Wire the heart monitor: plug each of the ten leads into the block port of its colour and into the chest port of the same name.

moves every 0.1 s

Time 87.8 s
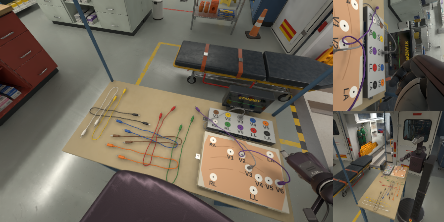C557 R605615280547586520462499593015t514520591i514559592m506536562r491534555l482533549e608551188 E531557

R459491560491504521500e515540560
R457498561492506522500
R456503561493508522500
R457506559494510521500
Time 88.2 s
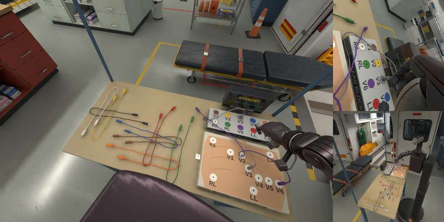C557 R588615303521597507471499596015t514520591i514559592m506536562r491534555l482533550e612567213 E531557

R458509558497514521500
R458513557499518521500
R459518556500522520500
R459521555501526520500e469533551
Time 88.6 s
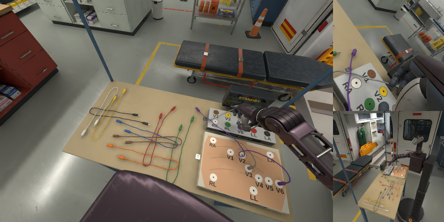C557 R571620325495600503495497600015t514520591i514559591m506536562r491534555l482533550e606580237 E531557

R460524554502528520500e464533545
R460526552503529520500
R463529548505532519500
R466532543507535519500
